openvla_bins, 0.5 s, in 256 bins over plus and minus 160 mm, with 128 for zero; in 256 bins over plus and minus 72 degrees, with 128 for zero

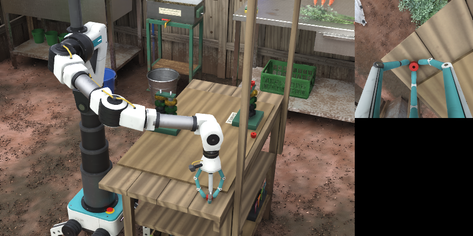R 125 310 1988, 0 86 51, 1 -51 86, 30, tips 0 -22 200, 18 11 200, -19 11 199. Base. Camera 1290, 0 -86 -51

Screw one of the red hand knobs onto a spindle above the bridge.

127 124 129 128 128 128 10 128 138 124 116 121 123 139 121 123 128 128 128
